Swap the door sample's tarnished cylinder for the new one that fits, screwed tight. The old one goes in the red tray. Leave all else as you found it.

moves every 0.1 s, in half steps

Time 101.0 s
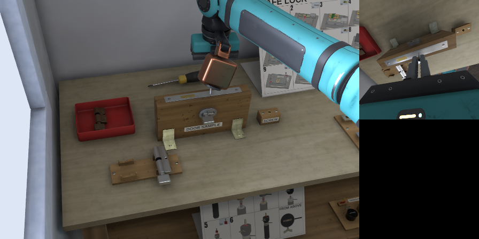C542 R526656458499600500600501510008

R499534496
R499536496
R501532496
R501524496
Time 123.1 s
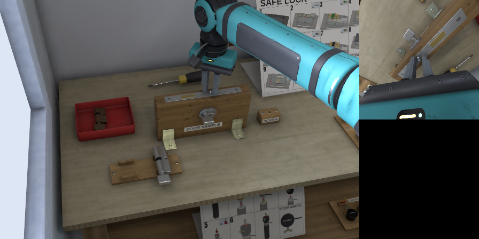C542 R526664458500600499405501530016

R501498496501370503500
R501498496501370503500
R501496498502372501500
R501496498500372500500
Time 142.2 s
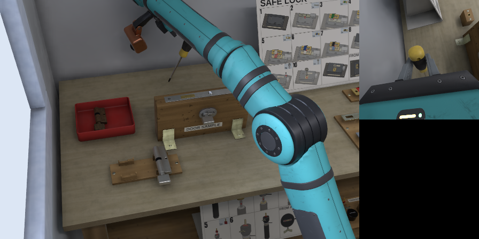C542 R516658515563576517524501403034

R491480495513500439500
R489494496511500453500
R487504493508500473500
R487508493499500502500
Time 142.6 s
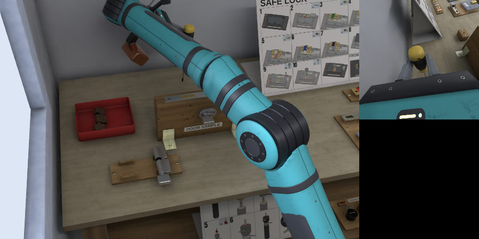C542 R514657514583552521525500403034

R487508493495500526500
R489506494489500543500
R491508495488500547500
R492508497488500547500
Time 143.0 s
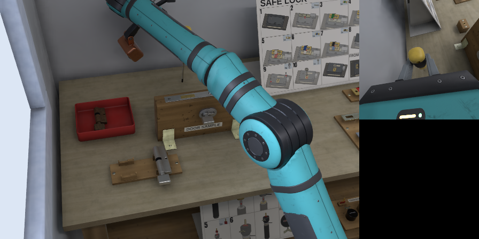C542 R512658514571568518525500403033

R494508498488500547505
R495508496487500548500
R497506497489500549505
R495506496489500549500
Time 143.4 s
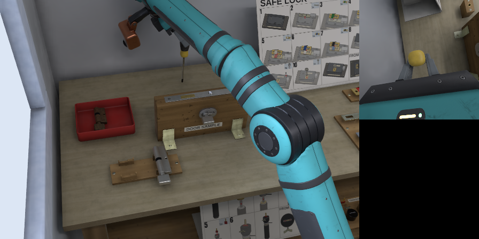C542 R511659513548587512525500403032

R495504496489500549500
R495504496489500549500
R495504496489500549500
R495504496489500549500
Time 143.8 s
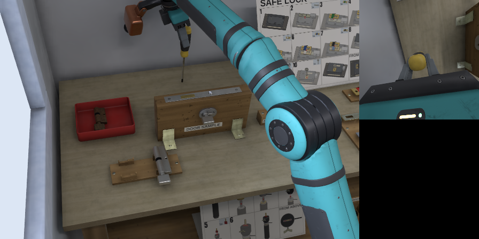C542 R510660513522597505525500403032

R494504498489500547500
R497502497492500533500
R499502497496500518500
hold
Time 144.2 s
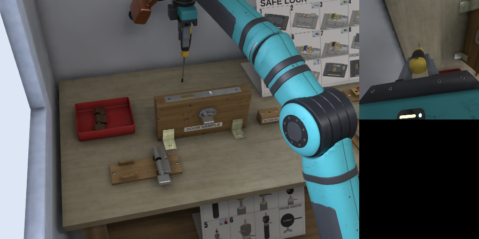C542 R509660513501600500524500403032

R499502497
hold
R501502498501500503490
hold
R501500498
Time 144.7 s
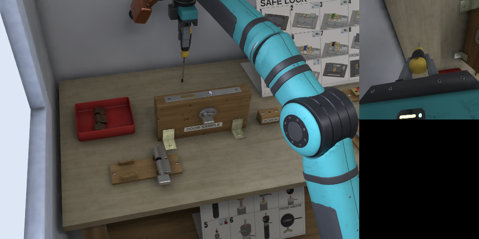C542 R509660513500600500524500403032

R499492497500500500500
R499482496
R505462480502496501500
R512442462502490501500
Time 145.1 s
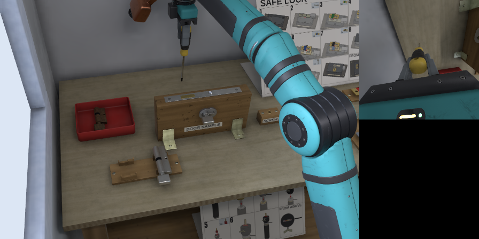C542 R509658513499600500525500403032

R516424438500482500500
R517416423500478500500
R520410416500476500500
R521408412500476500500
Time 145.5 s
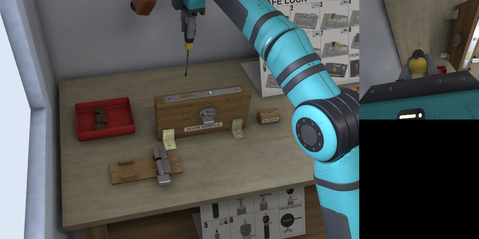C542 R512644501499600500537501407032

R521406412500474500500
R521410412501474498500
R521416412501474498500
R522426408498474499500
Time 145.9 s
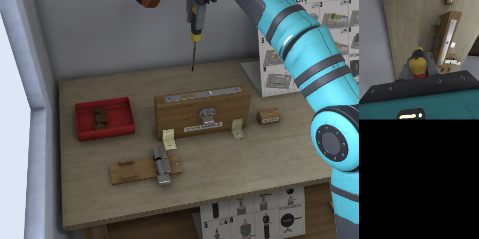C542 R516629485500600501551501414032

R523446400498472499500
R524468392500468500500
R527490384500466500500
R528500387500468500500
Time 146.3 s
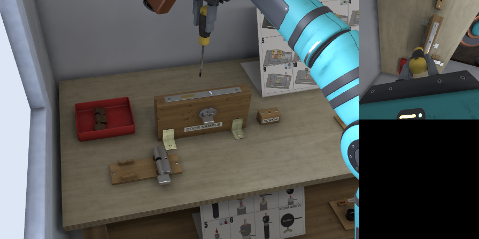C542 R520622467500600501567501426032

R518504419500478500500
R509502458
R501500490
hold
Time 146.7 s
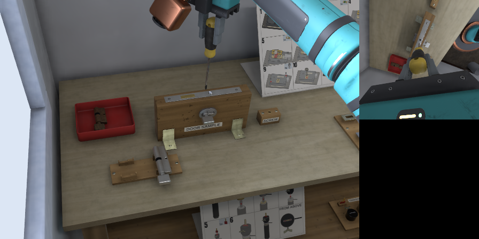C542 R522623457500600501574501433032

hold
hold
hold
hold
hold
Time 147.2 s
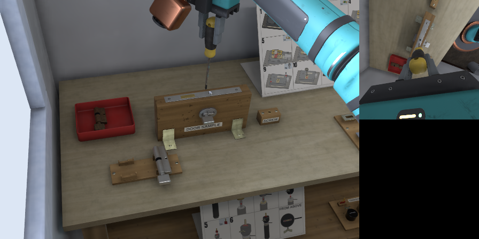C542 R523623457500600501574501433032

R509500499
R515504501498500499500
R519506500
R516506502
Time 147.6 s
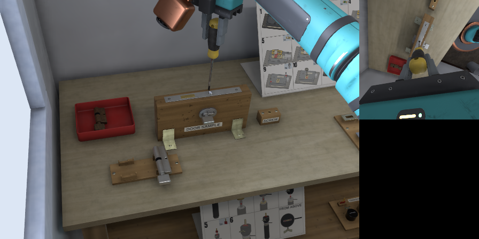C542 R525624458500600499574500433032

R511506500
R505506498
R501510496
R501510496
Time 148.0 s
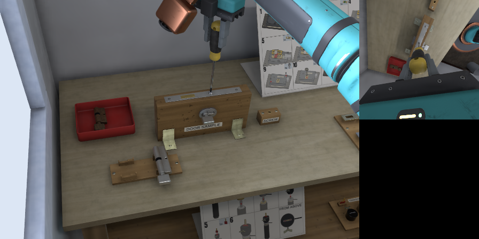C542 R526626458500600500574500433032

R501508496
hold
hold
hold
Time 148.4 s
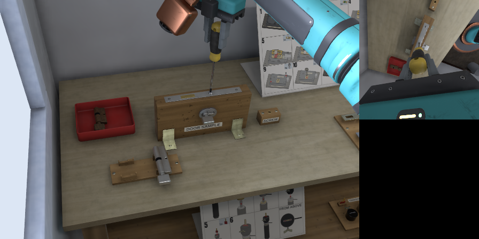C542 R526626458500600500574501433032

R501504498498520499500
R501504498498542499500
R501504498498558499500
R502504494500562500500
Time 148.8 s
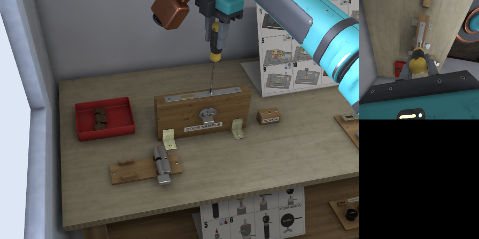C542 R526626458500600500555500416032

R502502494500562500500
R502502494500562500500
R501504498498562499500
R497504497499562497500
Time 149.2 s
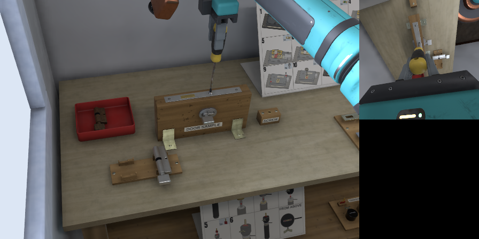C542 R526626458499600500519500402032

R497504497499562497500
R501504498498562499500
R499504497498562499500
R501502496500562500500
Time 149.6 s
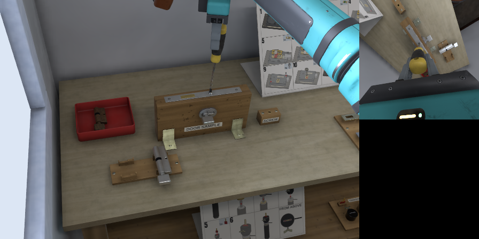C542 R526627458500600500481500402032

R498502495501562498500
R501502496500562500500
R501502496500562500500
R501502496500560500500
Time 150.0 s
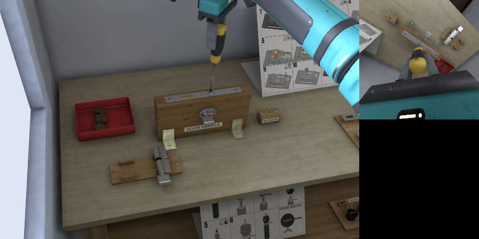C542 R526627458500600500445500416032

R501502496500560500500
R501502498498562499500
R501500498498562499500
R497500497499562497500
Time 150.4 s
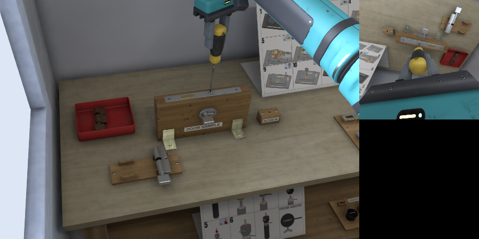C542 R526627458499600500418499443032

R498500495501562498500
R502500494500562500500
R501500496500562500500
R501500498498562499500
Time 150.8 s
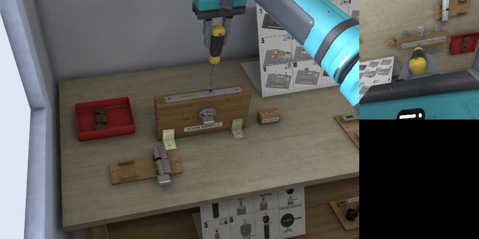C542 R526627458499600500402499478032

R497500497499562497500
R501500498498562499500
R501500496500562500500
R501500496500562500500
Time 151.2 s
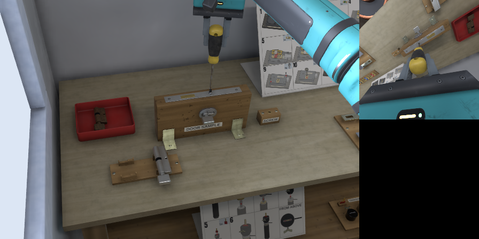C542 R526627458499600500401500516032

R502500494500562500500
R501500498498560499500
R501500498498548499500
R501500498498536499500
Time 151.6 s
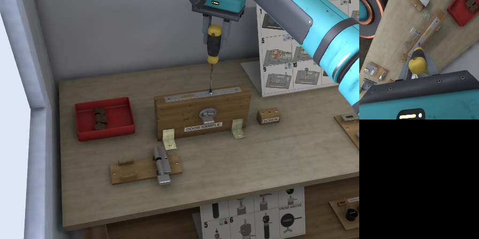C542 R526627458500600499411500546033

R501496496502492501490
R502496494502482501490
R502496494502484501490
hold
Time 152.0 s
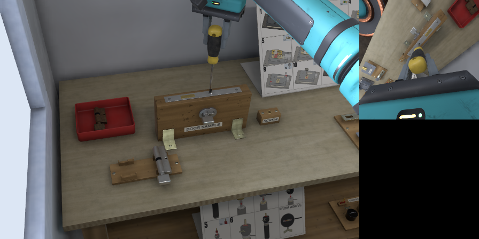C542 R526627458499600500409499541033

hold
R501484498500500500505
R497470501500496500500
R490468509504474499500
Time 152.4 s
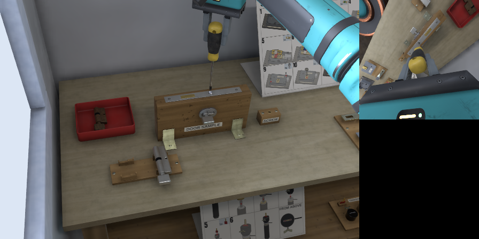C542 R526624458499600500408499540033

R481474519509446499500
R469486527517416500500
R461494537521396501500
R458504547522386504500
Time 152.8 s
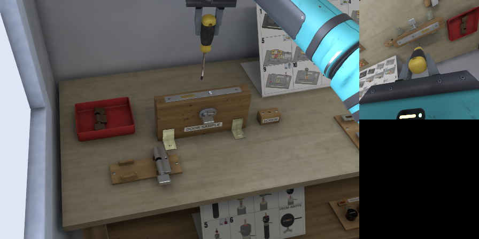C542 R520622464497600509401498487033

R460516558521386507500
R460536564520392509500
R465552574517396512500
R463566580514402514500
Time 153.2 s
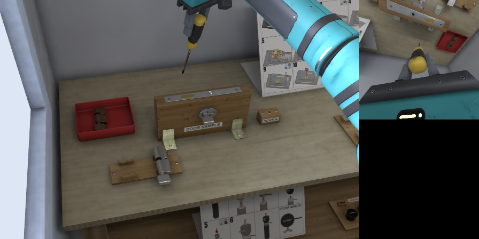C542 R513629476483598514431499427033

R465576587512406515500
R465578592509414516500
R465574592507420517500
R464568595503424516500
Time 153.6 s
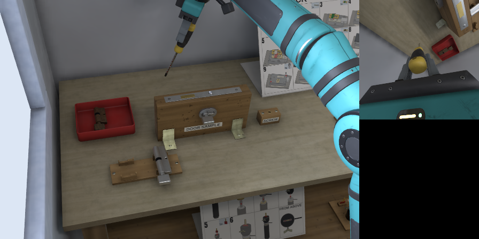C542 R506643493469595506478499402033

R464566595501426515500
R467566592501430515500
R468566584500436513500
R478566556501456509500
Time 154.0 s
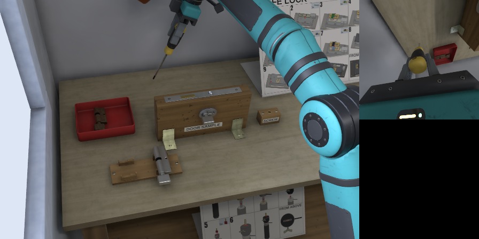C542 R500655509461592491521500402033

R492566529501476504500
R528560512
R561554513
R578562519
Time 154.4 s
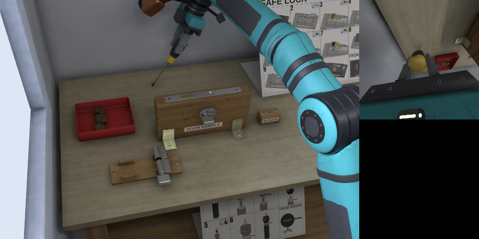C542 R505667513460591489527500404033

R578572519
R567580515
R557586514501500498505
R543588509
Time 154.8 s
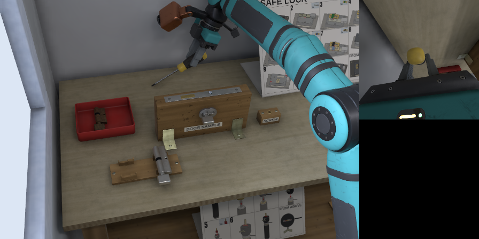C542 R517682517460591489527500404032

R530582506
R518566502
R511550500
R505528498
